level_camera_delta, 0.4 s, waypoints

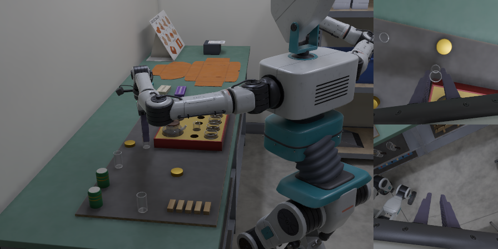R 511 619 1961, 0 100 0, 66 0 75, 24. L -187 746 1541, 0 100 0, -18 0 98, 29. Base. Camera 802, -1 41 91, 100 3 0

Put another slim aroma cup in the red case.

L522416519500500500495 B500500500
